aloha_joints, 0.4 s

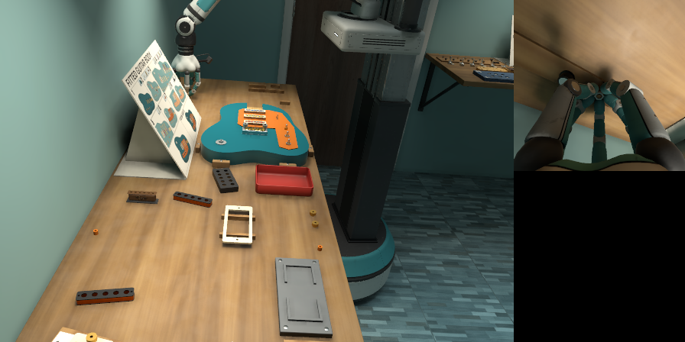R joints 0 65 75 0 40 -63, 689 -2 25, 0 0 -100, 46 89 0, 16, tips 0 -16 147, 16 -5 147, 9 12 147, -9 13 147, -16 -5 146. Torso joints 830. Base. Camera 600 1634 600, -11 -87 -49, -99 9 7
[0.005, 1.131, 1.312, 0.003, 0.694, -1.099, 0.10, 0.000, -0.016, 0.147, 0.016, -0.005, 0.147, 0.009, 0.012, 0.147, -0.009, 0.013, 0.147, -0.016, -0.005, 0.146, 0.830, 0.000, 0.000, 0.000]

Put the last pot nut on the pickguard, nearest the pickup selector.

[0.005, 1.131, 1.311, 0.003, 0.695, -1.099, 0.00, 0.000, -0.012, 0.145, 0.009, -0.003, 0.145, 0.005, 0.007, 0.145, -0.006, 0.009, 0.145, -0.011, -0.004, 0.145, 0.830, 0.000, 0.000, 0.000]
